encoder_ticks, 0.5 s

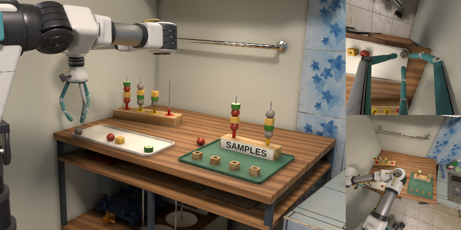R joints 46 84 -53 126 80 -85 41, 432 -432 71, 0 -1 -100, 100 1 0, 42, tips 0 -27 199, 24 14 199, -23 14 199. Torso joints 329. Base. Camera -1031 156 501, 79 -56 -26, -57 -82 2
2572,2998,1447,3477,2956,1077,2509,42,0,-27,199,24,14,199,-23,14,199,329,0,0,2048

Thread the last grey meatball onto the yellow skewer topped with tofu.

2570,2996,1446,3475,2954,1081,2509,42,0,-27,199,24,14,199,-23,14,199,329,0,0,2048
